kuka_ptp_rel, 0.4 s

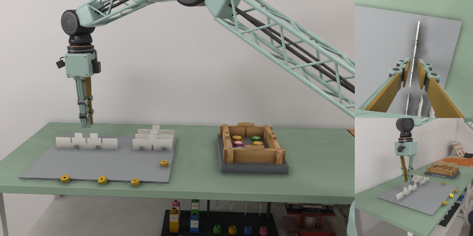R joints -8 54 55 0 71 151, 1026 140 118, -2 0 -100, 60 -80 -1, 22. Torso joints 22. Base. Camera -93 950 530, 62 -73 -29, -76 -65 0

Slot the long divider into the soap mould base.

PTP_REL {A1 -0.23, A2 0.96, A3 -0.47, A4 -0.01, A5 -0.49, A6 0.23}
